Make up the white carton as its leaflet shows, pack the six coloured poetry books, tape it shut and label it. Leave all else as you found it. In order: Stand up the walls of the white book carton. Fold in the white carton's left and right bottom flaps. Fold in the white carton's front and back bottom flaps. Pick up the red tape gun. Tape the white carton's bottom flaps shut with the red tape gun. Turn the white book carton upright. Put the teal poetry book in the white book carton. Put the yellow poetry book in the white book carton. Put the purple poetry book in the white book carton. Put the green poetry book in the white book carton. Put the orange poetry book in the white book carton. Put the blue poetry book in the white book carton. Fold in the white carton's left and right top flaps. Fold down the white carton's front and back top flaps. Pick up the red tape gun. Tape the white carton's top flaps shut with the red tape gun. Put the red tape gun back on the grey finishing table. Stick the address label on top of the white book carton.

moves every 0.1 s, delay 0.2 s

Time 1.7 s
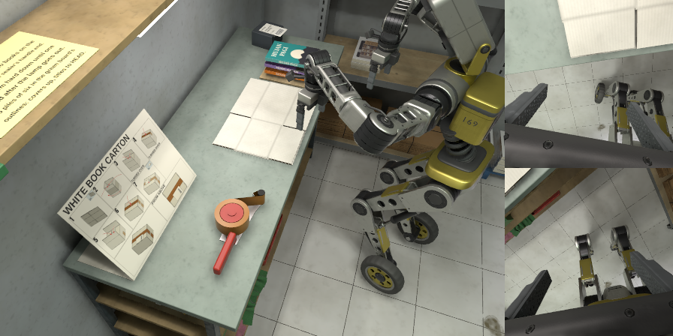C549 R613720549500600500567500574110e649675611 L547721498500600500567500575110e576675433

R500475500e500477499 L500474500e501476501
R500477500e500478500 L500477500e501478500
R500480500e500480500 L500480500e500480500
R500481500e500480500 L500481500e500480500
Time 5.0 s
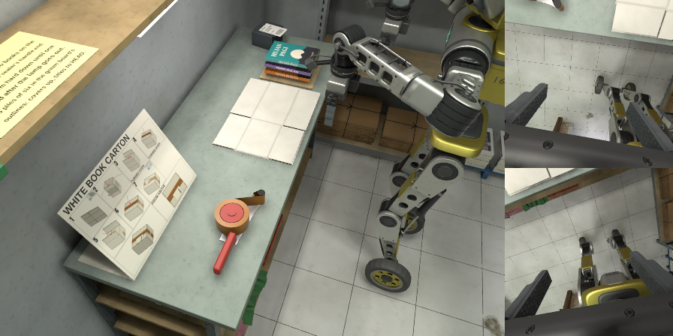C549 R605684527500600500539500592110e619639597 L560685457500600500538500592110e609638405

B500500578
B499500580
B499500581
B499500581
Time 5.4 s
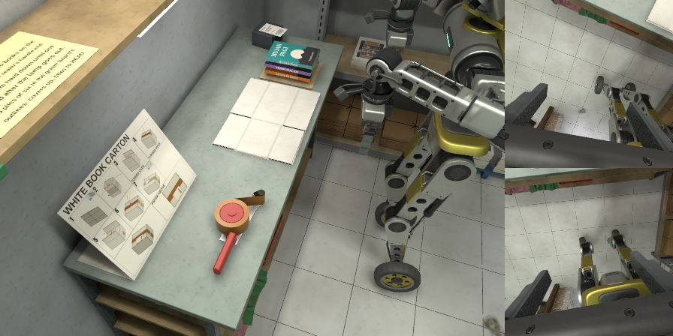C549 R604684510500600500515500599110e601639581 L577685431500600500515500599110e637638392

B499500580
B499500578
L501499500 B500500576
B500500574
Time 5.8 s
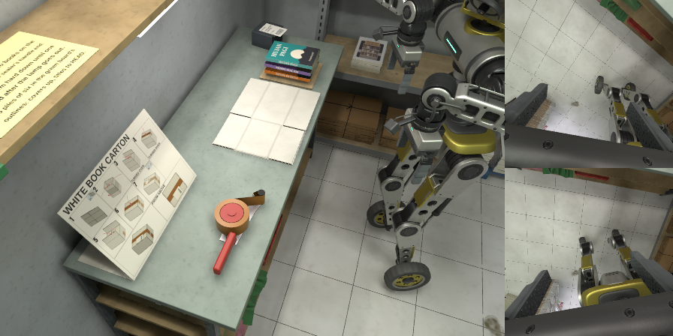C549 R607684495500600500494500600110e590639566 L598685412500600500493500600110e661638387

B499500570
B499500565
B499500560
B500500555
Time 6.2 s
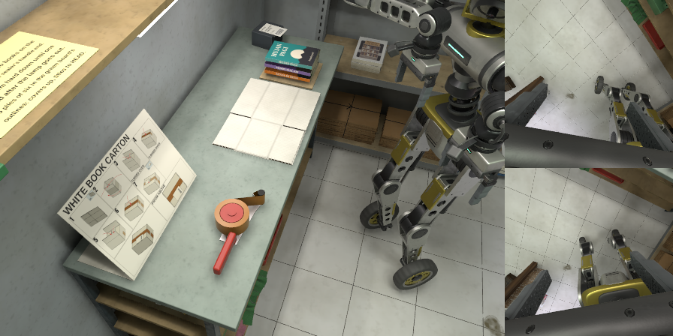C549 R613684480500600500471500596110e580639546 L623685397500600500471500596110e690639388

L499500500 B500500548
B500500541
B499500534
L499500501 B499500527
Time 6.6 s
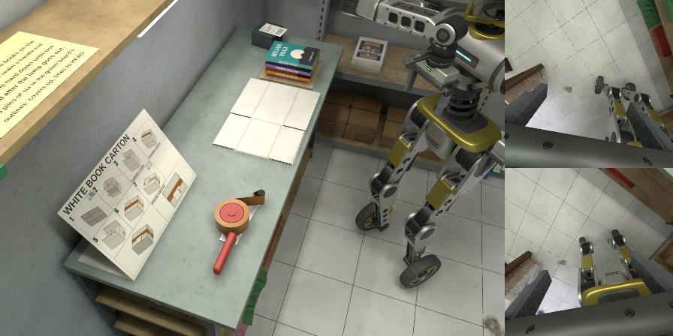C549 R620684470500600500455500589110e576639526 L644685390500600500455500589110e715638393

B500500519
B500500511
R499500501 L499500500 B502500504
B510500500
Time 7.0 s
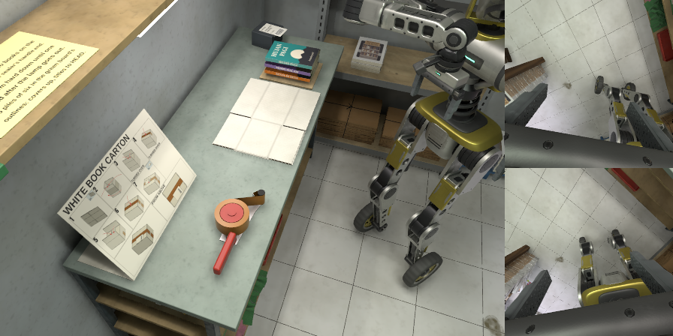C549 R623684467500600500449500586110e575639520 L652685389500600500449500586110e723638396

R499500500 B524500500
B539500500
B550500500
B555500500
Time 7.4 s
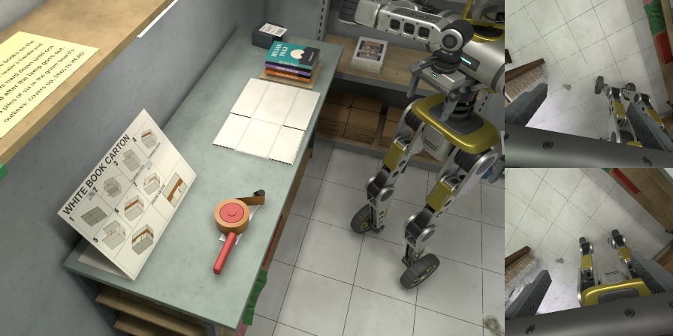C549 R615683462500600500449500586110e567639515 L644685384500600500449500586110e715638391

B556500501
B553500501
B546500500
B535500500
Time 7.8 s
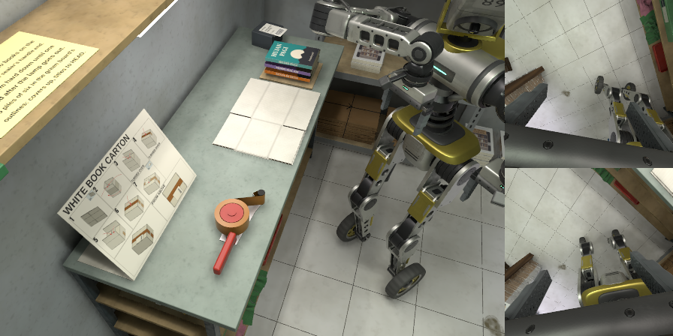C549 R596684451500600500449500586110e551639505 L625685373500600500449500586110e698638382

B521500500
B507500499
B499500493
B498500484
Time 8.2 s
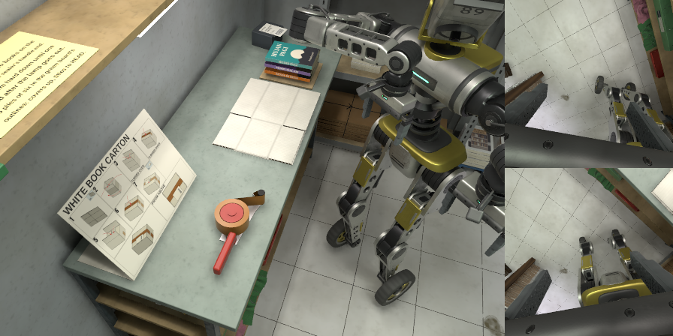C549 R584684444500600500449500586110e536639497 L612685366500600500449500586110e684638373

B499500474
B500500464
L499500500 B501500455
B501500447
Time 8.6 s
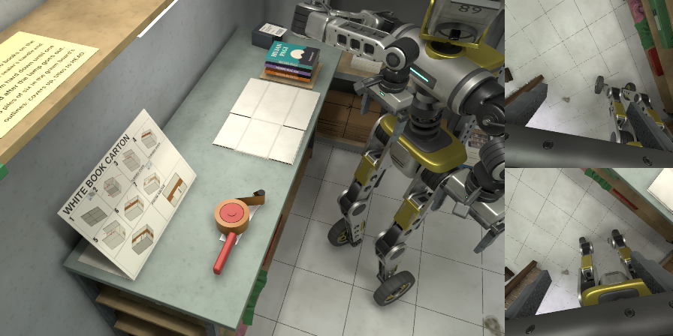C549 R581684448500600500456500590110e538639505 L604685368500600500456500590110e676638371

R499500501 L499500500 B501500440
L499500500 B500500435
L499500501 B500500430
B500500425
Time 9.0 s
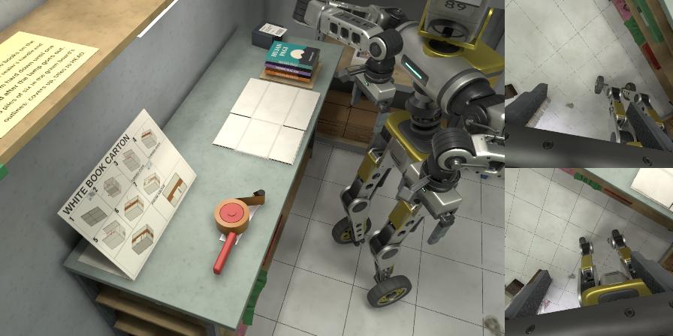C549 R575684457500600500470500596110e540639518 L585685375500600500470500595110e659637367

B500500423
B500500422
B500500422
B500500424
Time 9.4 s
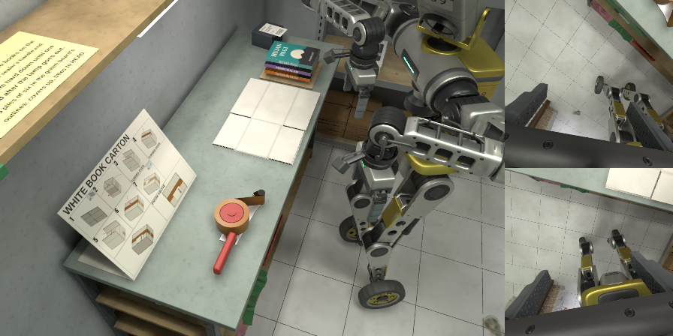C549 R569684475500600500496500600110e552639544 L556685393500600500496500600110e622637365

B500500427
B500500430
B500500435
B500500442
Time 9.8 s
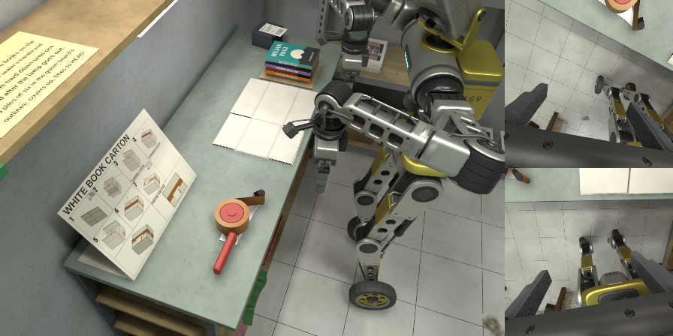C549 R567684491500600500519500598110e566639562 L536685414500600500519500598110e594637372

B500500450
L500500499 B500500458
B500500467
R500500499 B500500476
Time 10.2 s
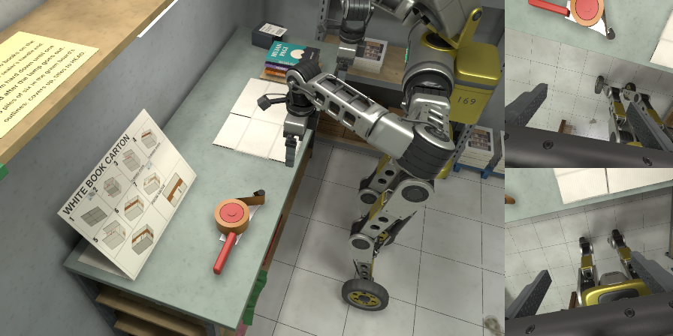C549 R567684501500600500534500594110e576639571 L526685429500600500533500594110e579637378

L501500499 B500500486
hold
hold
hold
